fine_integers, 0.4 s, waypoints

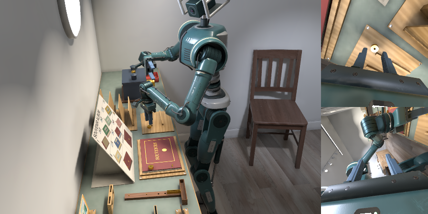R 317 -44 281, -19 97 -16, 1 -16 -99, 60. L 364 104 50, 0 -1 -100, 36 -93 1, 40. Base. Camera 402 1633 909, -6 -89 -45, -99 9 -5
31681,-4394,28105,-17312,-1537,1576,5992,36429,10377,5005,30829,5701,-22,3976,0,0,0

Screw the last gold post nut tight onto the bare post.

31681,-4393,28107,-17311,-1537,1576,5992,36450,10391,3747,30822,5670,-18,3576,-4,-4,0
